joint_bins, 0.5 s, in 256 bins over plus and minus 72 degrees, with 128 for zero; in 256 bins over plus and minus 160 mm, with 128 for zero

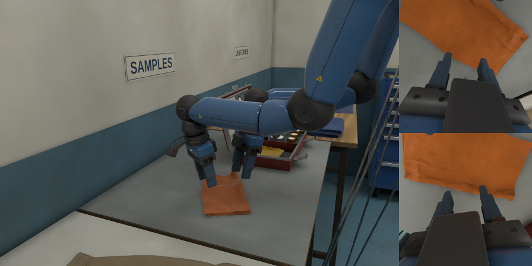R joints -40 8 85 4 -80 -18, 417 88 67, 12 18 -98, 85 -53 1, 50. L joints 2 11 81 11 -98 -122, 476 187 65, -12 -19 -98, -85 52 0, 50. Torso joints 798. Base. Camera 0 891 457, 56 -78 -28, -82 -57 -3

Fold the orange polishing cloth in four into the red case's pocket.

121 132 114 120 141 165 135 121 135 110 125 134 103 136 128 128 128 128
